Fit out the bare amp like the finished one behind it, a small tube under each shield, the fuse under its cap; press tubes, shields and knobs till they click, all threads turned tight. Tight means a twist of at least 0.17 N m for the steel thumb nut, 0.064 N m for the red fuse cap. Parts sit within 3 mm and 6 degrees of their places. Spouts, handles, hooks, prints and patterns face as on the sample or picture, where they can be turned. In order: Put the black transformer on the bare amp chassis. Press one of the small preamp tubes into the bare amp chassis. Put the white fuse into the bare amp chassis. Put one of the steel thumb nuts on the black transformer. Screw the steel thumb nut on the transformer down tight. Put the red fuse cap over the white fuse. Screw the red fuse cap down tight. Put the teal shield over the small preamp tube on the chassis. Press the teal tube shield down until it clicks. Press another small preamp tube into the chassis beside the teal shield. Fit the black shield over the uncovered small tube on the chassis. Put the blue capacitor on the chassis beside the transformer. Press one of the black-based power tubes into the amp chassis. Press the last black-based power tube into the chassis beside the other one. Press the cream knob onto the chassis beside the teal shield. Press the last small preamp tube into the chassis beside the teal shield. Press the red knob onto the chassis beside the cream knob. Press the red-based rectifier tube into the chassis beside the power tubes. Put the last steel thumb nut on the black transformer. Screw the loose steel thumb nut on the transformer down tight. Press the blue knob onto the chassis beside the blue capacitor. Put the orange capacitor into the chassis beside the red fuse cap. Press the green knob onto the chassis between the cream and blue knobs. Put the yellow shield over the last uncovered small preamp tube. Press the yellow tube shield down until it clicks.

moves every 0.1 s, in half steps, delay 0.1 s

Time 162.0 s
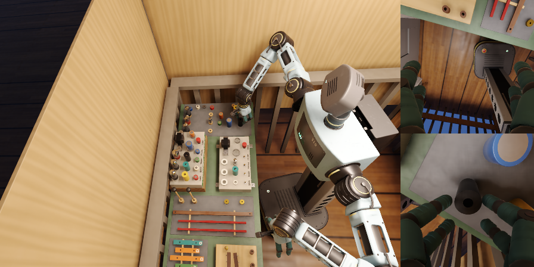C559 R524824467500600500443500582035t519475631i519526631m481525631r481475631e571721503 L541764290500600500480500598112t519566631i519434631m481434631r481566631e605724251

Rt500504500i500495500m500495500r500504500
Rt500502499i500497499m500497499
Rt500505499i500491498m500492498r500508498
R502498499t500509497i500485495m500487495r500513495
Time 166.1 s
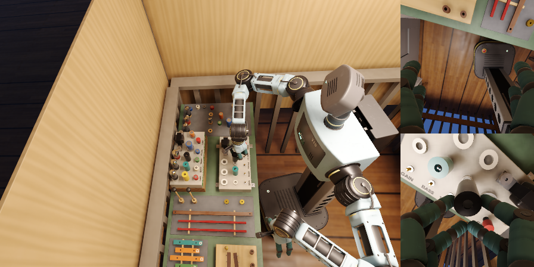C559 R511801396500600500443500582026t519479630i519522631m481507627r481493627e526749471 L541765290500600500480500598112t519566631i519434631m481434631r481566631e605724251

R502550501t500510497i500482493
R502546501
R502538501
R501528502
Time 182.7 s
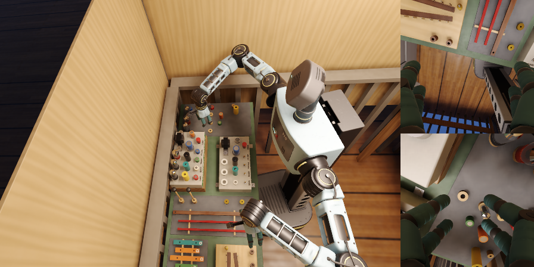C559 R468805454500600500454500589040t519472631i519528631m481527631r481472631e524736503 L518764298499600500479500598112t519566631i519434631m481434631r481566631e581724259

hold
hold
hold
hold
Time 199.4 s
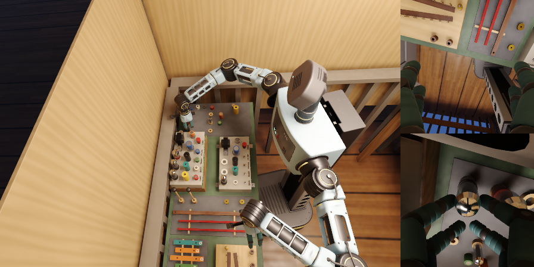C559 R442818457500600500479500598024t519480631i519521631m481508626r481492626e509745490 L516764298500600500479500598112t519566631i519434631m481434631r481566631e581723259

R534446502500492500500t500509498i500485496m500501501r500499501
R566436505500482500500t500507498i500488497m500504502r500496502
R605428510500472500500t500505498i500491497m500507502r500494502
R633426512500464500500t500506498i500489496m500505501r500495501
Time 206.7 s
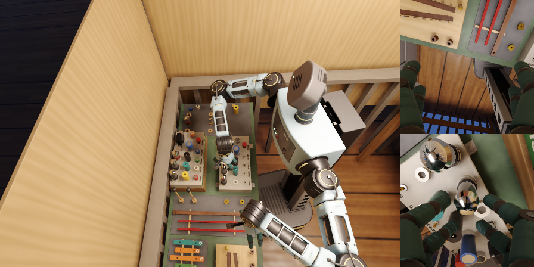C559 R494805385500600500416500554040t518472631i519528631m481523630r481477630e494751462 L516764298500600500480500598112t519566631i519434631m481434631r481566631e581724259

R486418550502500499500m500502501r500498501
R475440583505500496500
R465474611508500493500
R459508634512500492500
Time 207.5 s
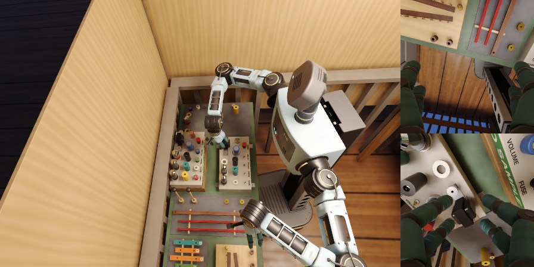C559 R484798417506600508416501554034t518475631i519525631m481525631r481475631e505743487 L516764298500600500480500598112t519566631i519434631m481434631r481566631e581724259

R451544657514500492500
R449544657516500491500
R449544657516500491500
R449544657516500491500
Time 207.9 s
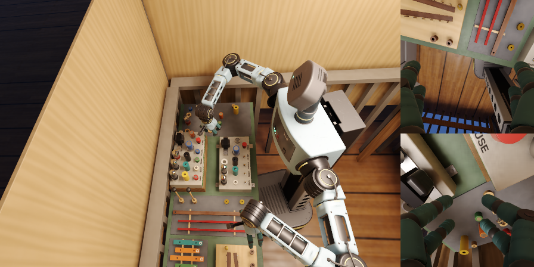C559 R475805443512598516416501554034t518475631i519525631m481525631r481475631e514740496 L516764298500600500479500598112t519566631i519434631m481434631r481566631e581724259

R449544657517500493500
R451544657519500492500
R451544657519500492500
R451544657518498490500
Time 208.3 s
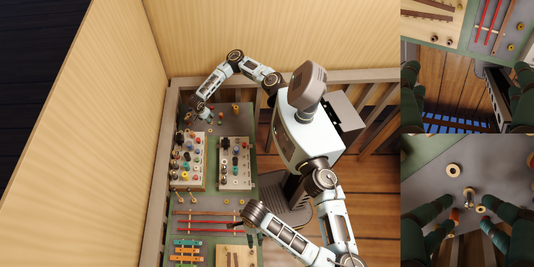C559 R467813469517596524416501555034t518475631i519525631m481525631r481475631e517739499 L516764298500600500479500598112t519566631i519434631m481434631r481566631e581724259

R451542655516498491500
R453540648513498494500
R458540636510500497500
R469540604508500500500
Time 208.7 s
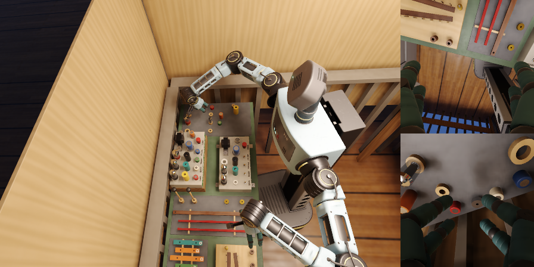C559 R459820494522592531416502554034t518475631i519525631m481525631r481475631e515742497 L516764298500600500480500598112t519566631i519434631m481434631r481566631e581724259

R480538567
R491528532
hold
hold
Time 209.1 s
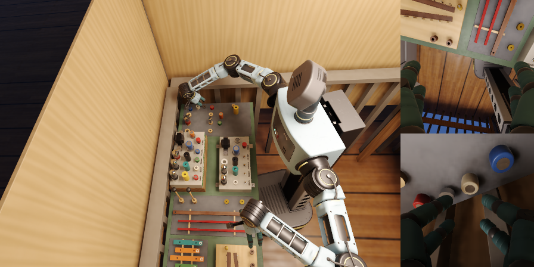C559 R456825505523591533416501555034t518475631i519525631m481525631r481475631e513744494 L516764298500600500480500598112t519566631i519434631m481434631r481566631e581724259

hold
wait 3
R501498498
R501498496
hold
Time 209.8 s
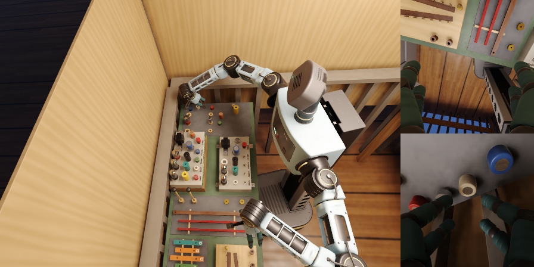C559 R455826505522591534416500554034t518475631i519525631m481525631r481475631e513744494 L516764298500600500480500598112t519566631i519434631m481434631r481566631e581724259

hold
hold
hold
R502510501
R502520501500498500500
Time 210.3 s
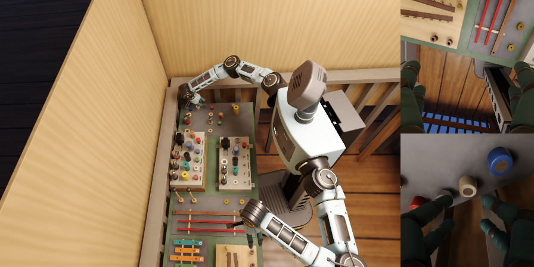C559 R455826505522591534416500554034t518475631i519525631m481525631r481475631e513744494 L516764298500600500480500598112t519566631i519434631m481434631r481566631e581724259

R502528501
R502528501t501505500i500496500m500495500r500505500
R502522501
Rt500505500i500496500m500495500r500505500
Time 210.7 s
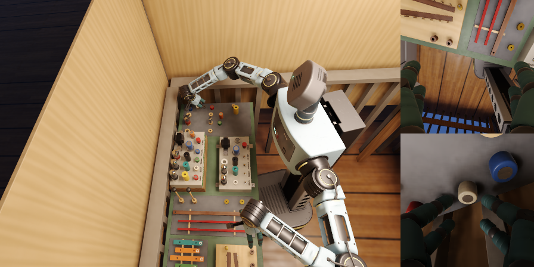C559 R455830505522591534416500554031t518477631i519524631m481523631r481477631e512747492 L516764298500600500480500598112t519566631i519434631m481434631r481566631e581724259

R502506499t500505500i500496500m500495500r500505500
Ri500496500m500496500r500504500
Ri500496500
R502498499t500503499i500495499m500495499r500505499
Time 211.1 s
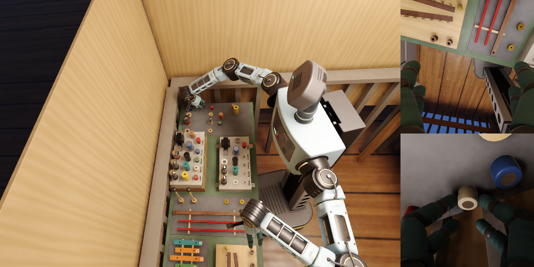C559 R455831505522591534416500554022t519482631i519520631m481518631r481482631e512747492 L516764298500600500480500598112t519566631i519434631m481434631r481566631e581724259

R502496499t500507497i500489496m500490496r500510496
R502492499t500511496i500484494m500486494r500514494
R501472498t500509496i500485494e500482506
R503448495t500510496i500484494m500492497r500508497
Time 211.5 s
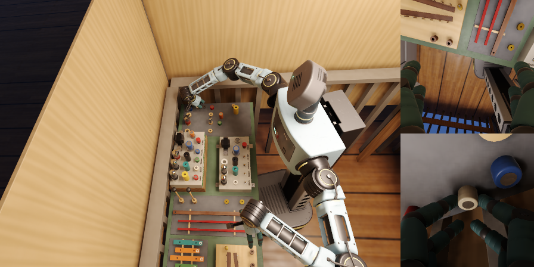C559 R455831505522591534416500554019t519483630i519519631m481508627r481492627e512746493 L516764298500600500479500598112t519566631i519434631m481434631r481566631e581724259

R504414486t500510497i500485495m500496499r500504499
R509390474i500484495
R523394445500502500500
R542416416500508500500
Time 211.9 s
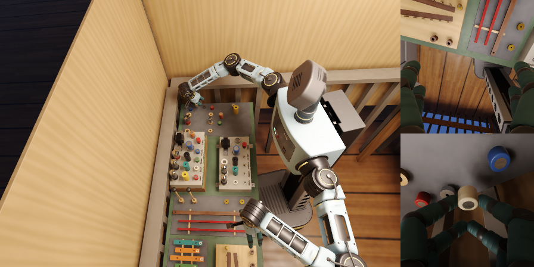C559 R456817502521592534416500553019t519484630i519519631m481506627r481494627e515739497 L516764298500600500479500598112t519566631i519434631m481434631r481566631e581724259

R561444385499524498500
R574466365499544498500i500483494m500495498r500505498
R581480352499556498500
R583486347499564498500
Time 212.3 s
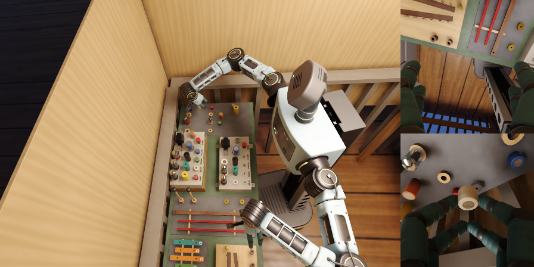C559 R465808484525592530424499565019t519484631i519519631m481506627r481494627e517738499 L516764298500600500479500598112t519566631i519434631m481434631r481566631e581724259

R585486347499566496500
R587486346499566496500
R587486346499566496500
R589486344499566496500e477514480
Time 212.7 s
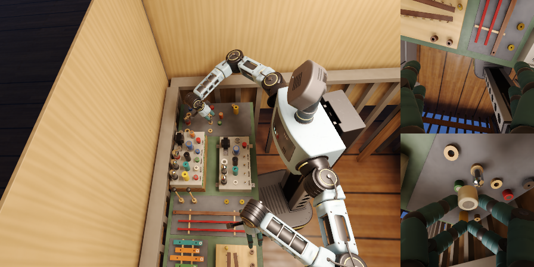C559 R478806458535592520452499588019t519484631i519519631m481506627r481494627e515740497 L516764298500600500480500598112t519566631i519434631m481434631r481566631e581724259

R587486344498566499500
R587486346498564499500
R589486346498562499500
R589486346497560497500
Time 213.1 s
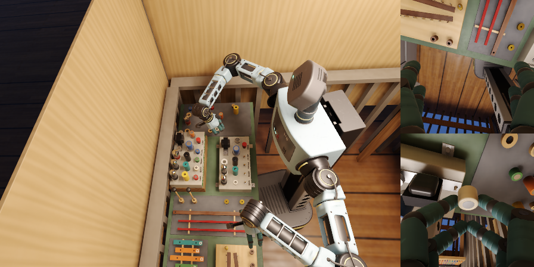C559 R492804433539592506486499599019t519484631i519519631m481506627r481494627e511743493 L516764298500600500480500598112t519566631i519434631m481434631r481566631e581724259

R589486346497560497500
R589486344497560497500
R589484344497560497500
R587486346498558499500
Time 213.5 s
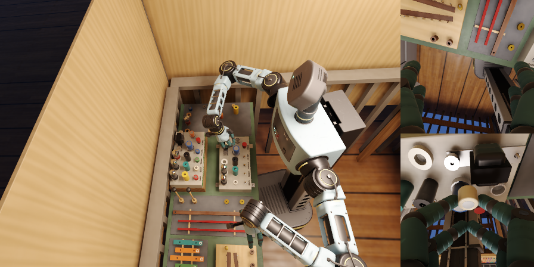C559 R506802407539592493519500598019t519484631i519519631m481506627r481494627e504749483 L516764298500600500480500598112t519566631i519434631m481434631r481566631e581724259

R585492353498556499500e461540412
R578506366498552499500e468540409
R564536393497538497500
R546564425497524497500
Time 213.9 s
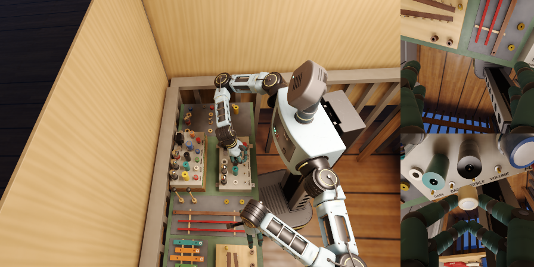C559 R518802384535592482547500588019t519484631i519519631m481506627r481494627e499756469 L516765298500600500480500598112t519566631i519434631m481434631r481566631e581723259

R527574458
R513566481498506501500
R506544494
hold
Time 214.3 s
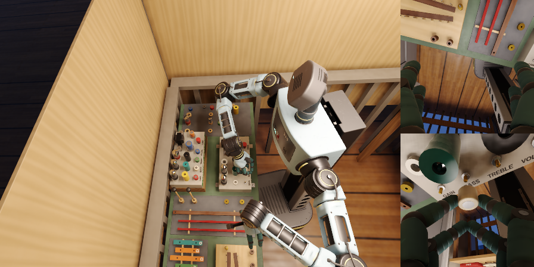C559 R523813376535591479553499585019t519484631i519519631m481506627r481494627e500761464 L516765298500600500480500598112t519566631i519434631m481434631r481566631e581723259

hold
hold
hold
R501500502
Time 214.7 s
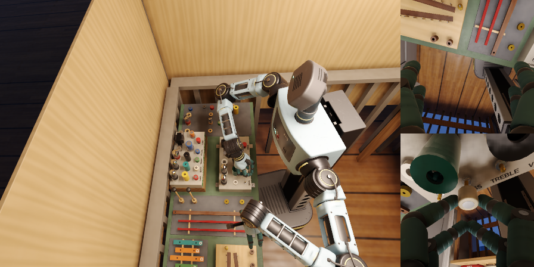C559 R523815376534591478554500584019t519484631i519519631m481506627r481494627e500762464 L516765298500600500479500598112t519566631i519434631m481434631r481566631e581723259

Ri500482493
hold
R501500504
hold
R501500504
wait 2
R501500502
R499504502
R498508501
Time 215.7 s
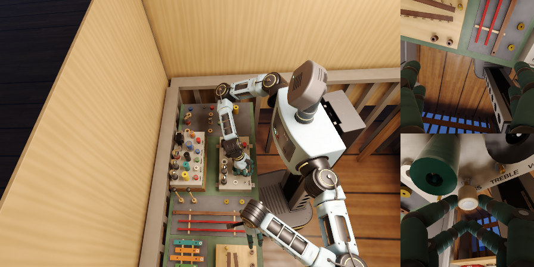C559 R523815376534591478554500584019t519484631i519519631m481506627r481494627e500762465 L516765298500600500480500598112t519566631i519434631m481434631r481566631e581723259

R501512502
R502512501
R502514501
R501514502
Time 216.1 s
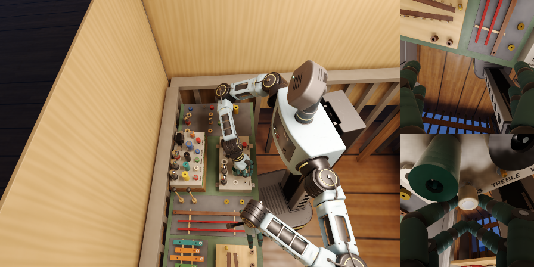C559 R522816376534591478554500584019t519484631i519519631m481506627r481494627e501762465 L516765298500600500480500598112t519566631i519434631m481434631r481566631e581723259

R501514502
R501512502
R501508502
R501506504
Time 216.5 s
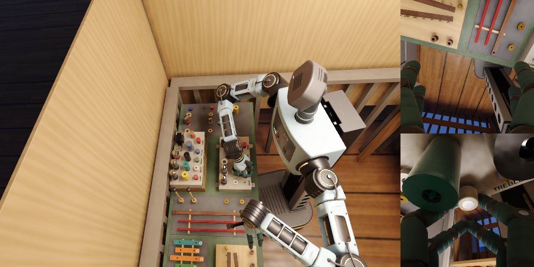C559 R522819376534591478554500584019t519484631i519519631m481506627r481494627e501763464 L517765298500600500479500598112t519566631i519434631m481434631r481566631e581723259

hold
hold
hold
Rt500513495i500478490m500490495r500510495
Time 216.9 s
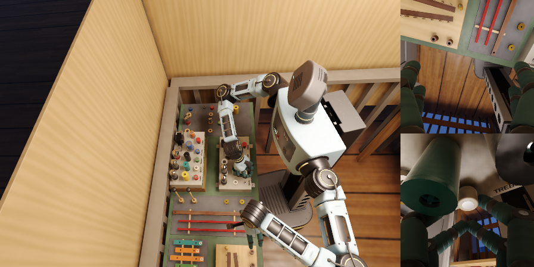C559 R522820376534591478554500584019t518483631i519518631m481506627r481494627e501763464 L517765298500600500479500598112t519566631i519434631m481434631r481566631e581723259

R501502502t500524488i500463478m500476484r500524484
R501510502t500533479i500453462m500466470r500534470
R501516502m500466470r500534470
R501522504t500533480i500453462m500466470r500534470
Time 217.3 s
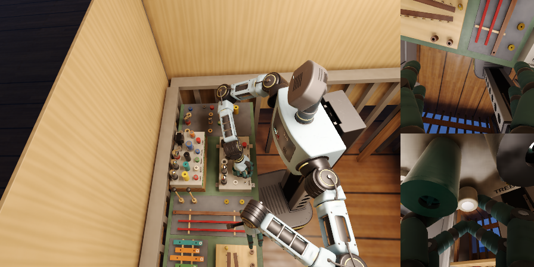C559 R523820376534591478554500584016t518485630i519517630m481505627r481495627e501764464 L517765298500600500479500598112t519566631i519434631m481434631r481566631e581723259

R499524504
R499524504i500453462
Rt501533480i500454464
hold
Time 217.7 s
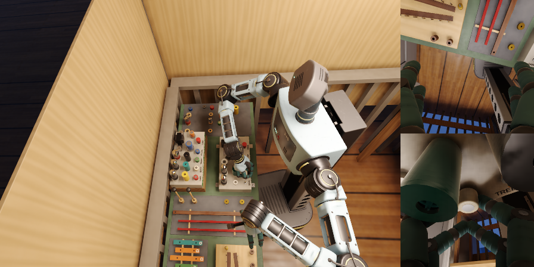C559 R523821376533592478554500584015t518485629i519517630m481505627r481495627e501764464 L517764298500600500480500598112t519566631i519434631m481434631r481566631e580723259

hold
R500506506
R500494506t501526486i500461475m500472479r500528479
R500492506t500509496i500485494m500489494r500511494
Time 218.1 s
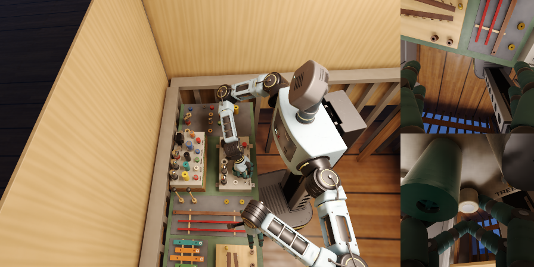C559 R523821376533592479553500585016t518485629i519517630m481505627r481495627e501764464 L517765297500600500479500598112t519566631i519434631m481434631r481566631e580723259

R500492506t500499500i500501500m500501500r500499500
R500492506t500497500i500503500m500503500r500497500
R501492504t500496500i500505500m500505500r500495500
R501492504t500494500i500508500m500512502r500488502
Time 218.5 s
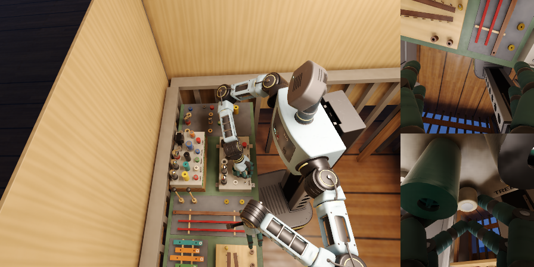C559 R522820376534591478554500584024t518480630i519520631m481508627r481492627e501763464 L516764298500600500479500598112t519566631i519434631m481434631r481566631e580723259

R501490502t500493500i500506500m500514503r500486503
R501472502t501495501i500502500m500512503r500488503
R500450506t501500501i500498500m500507502r500493502
R491424526m500504501r500496501
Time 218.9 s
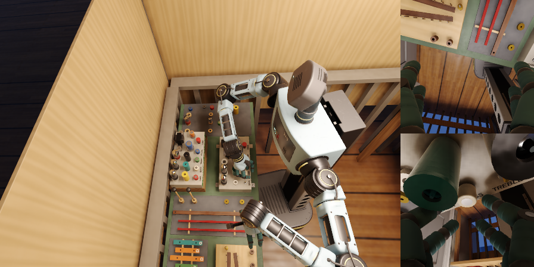C559 R522816376534591478554500584034t519474631i519525631m481521630r481479630e501762465 L516765298500600500480500598112t519566631i519434631m481434631r481566631e581723259

R478410551501502504500t500502500m500502501r500498501
R462426582504504507500
R450456611507504510500
R438484634510504514500
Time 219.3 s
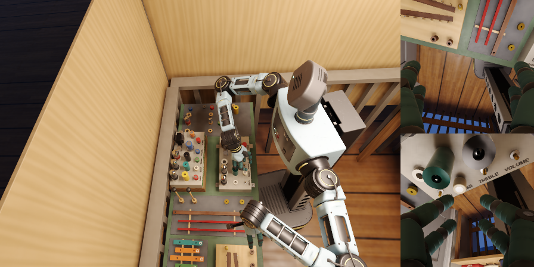C559 R517804387530593479555501583031t519476631i519523631m481523631r481477631e501754475 L516765298500600500480500598112t519566631i519434631m481434631r481566631e581723259

R430502649513506517500
R427510658513506517500
R425512661514508519500
R425514661516508518500
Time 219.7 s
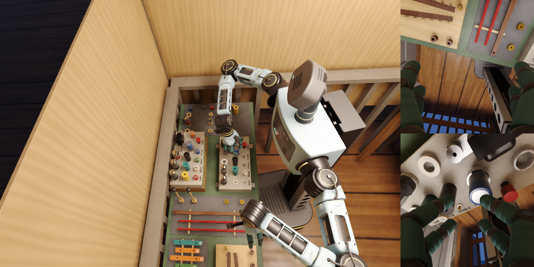C559 R505805412521596484558501581030t519476631i519523631m481523631r481477631e513744494 L516764298500600500479500598112t519566631i519434631m481434631r481566631e581723259

R425514661516506518500
R426514662516506518500
R424512663516506518500
R424514663516506518500
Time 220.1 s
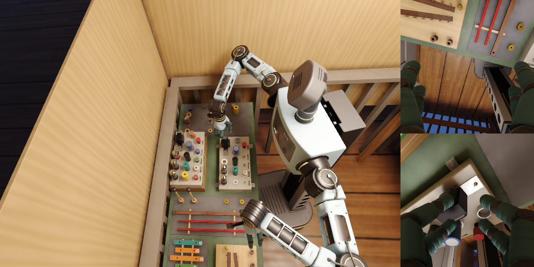C559 R492807438511599491561501579030t519476631i519523631m481523631r481477631e527735505 L516764298500600500479500598112t519566631i519434631m481434631r481566631e581723259

R425516661515506516500
R432524648513506515500
R442534626512506513500
R462544587509504510500
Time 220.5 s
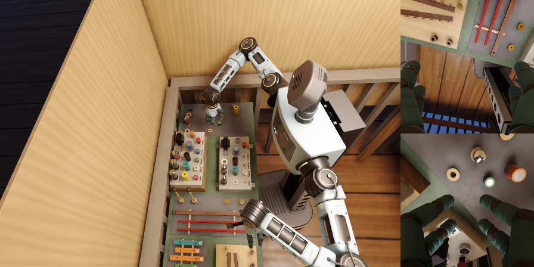C559 R480811462503600497564500577030t519476631i519523631m481523631r481477631e535729508 L516764298500600500479500598112t519566631i519434631m481434631r481566631e581723259

R481550548
R493538519
R500522506
hold
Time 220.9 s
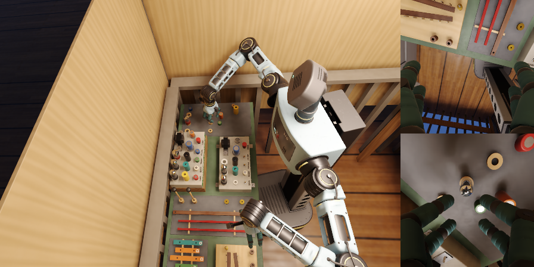C559 R477817468501600499565500576030t519476631i519523631m481523631r481477631e534731508 L516764298500600500479500598112t519566631i519434631m481434631r481566631e581723259

hold
hold
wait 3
R503498497
hold
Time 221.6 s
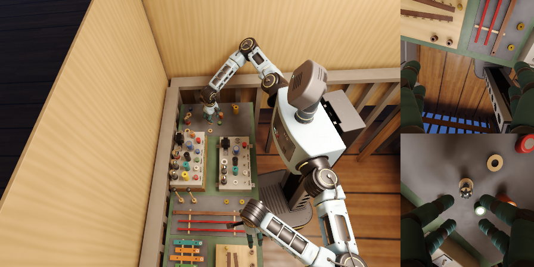C559 R477817468500600500565500576030t519476631i519523631m481523631r481477631e534731508 L516764298500600500480500598112t519566631i519434631m481434631r481566631e581723259

hold
hold
hold
R500510500
R499520498
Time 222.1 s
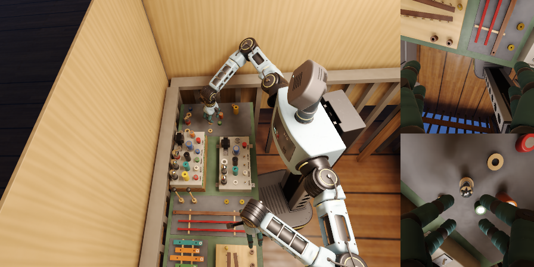C559 R478817467500600500565500576030t519476631i519523631m481523631r481477631e534731508 L516764298500600500480500598112t519566631i519434631m481434631r481566631e581723259

R501532498
R501538498
R502538499501500502500
R502536501t500504500i500496500m500495500r500505500
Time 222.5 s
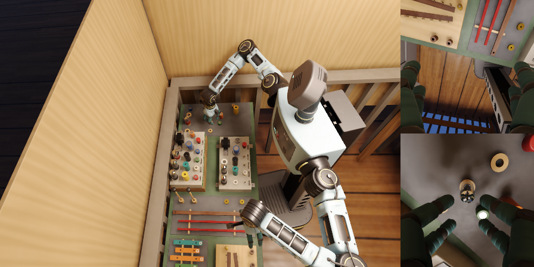C559 R477823467500600500565500576030t519476631i519523631m481523631r481477631e532733507 L516764298500600500480500598112t519566631i519434631m481434631r481566631e581723259

R502524499
R502514499t500504500m500495500r500505500
R502506499t500504500i500496500m500495500r500505500
R502504499t500504500m500496500r500504500
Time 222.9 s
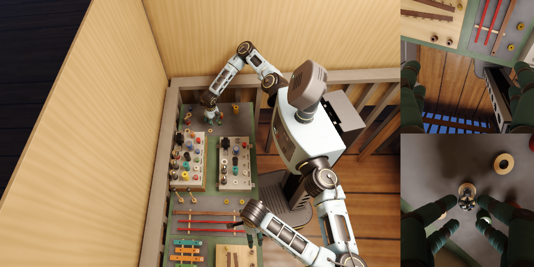C559 R477827467500600500565500576022t519481631i519519631m481518631r481482631e531734507 L516764298500600500480500598112t519566631i519434631m481434631r481566631e581723259

Rt500504500i500496500
R502498499t500501500i500499500
Rt500503498i500494498m500493497r500507497
R502492501t500507497i500488495m500488495r500512495
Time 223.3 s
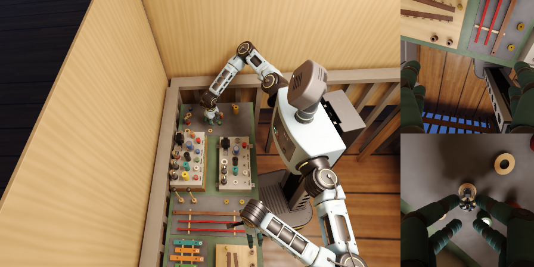C559 R477827467500600500565500576018t519483631i519518631m481514631r481486631e531734507 L516764298500600500479500598112t519566631i519434631m481434631r481566631e581723259

R502478501t500510496i500484494m500485494r500515494
R502456499t500509497m500490496r500510496
R503426495t500510497m500493497r500507497
R506400486
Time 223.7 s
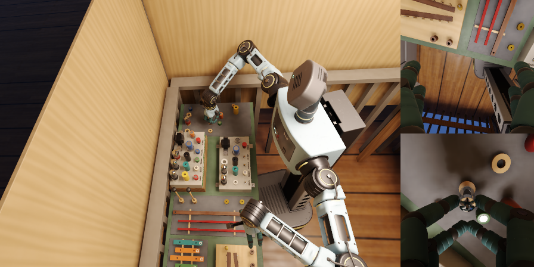C559 R477823467500600500565500576015t519484630i519516630m481506628r481494628e532733507 L516764298500600500480500598112t519566631i519434631m481434631r481566631e581723259

R514392462
R523398432
R536422397
R543448372
